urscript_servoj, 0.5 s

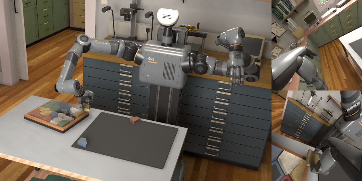R joints 81 84 -106 85 -53 103 27, 396 -366 80, -16 1 -99, -93 32 15, 25, tips 17 17 124, 26 71 125, 6 45 63, -14 42 56. L joints -14 84 64 134 91 -108 48, 371 401 384, 0 0 -100, -96 -29 0, 96, tips 17 13 122, 29 -106 123, 6 -107 125, -18 -107 121. Torso joints 605. Base. Camera 1947 373 990, -87 -25 -42, -30 95 6
servoj([1.4212, 1.4738, -1.8545, 1.4833, -0.9334, 1.8025, 0.4709]) # right
rq_move(190) # right
set_thumb([0.017, 0.017, 0.124]) # right
set_index([0.026, 0.071, 0.125]) # right
set_middle([0.006, 0.045, 0.063]) # right
set_ring([-0.014, 0.042, 0.056]) # right
servoj([-0.2383, 1.4625, 1.1177, 2.3348, 1.5930, -1.8825, 0.8455]) # left
rq_move(0) # left
set_thumb([0.017, 0.013, 0.122]) # left
set_index([0.029, -0.106, 0.123]) # left
set_middle([0.006, -0.107, 0.125]) # left
set_ring([-0.018, -0.107, 0.121]) # left
set_torso([0.605])
set_base([0.000, 0.000, 0.0000])

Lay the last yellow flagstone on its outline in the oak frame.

servoj([1.5181, 1.3782, -1.9051, 1.4770, -1.3941, 1.9408, -0.0770]) # right
rq_move(231) # right
set_thumb([0.018, 0.025, 0.123]) # right
set_index([0.025, 0.063, 0.123]) # right
set_ring([-0.013, 0.043, 0.056]) # right
servoj([-0.2400, 1.4578, 1.1177, 2.3390, 1.5911, -1.8824, 0.8455]) # left
set_torso([0.606])
set_base([0.000, 0.000, -0.0002])
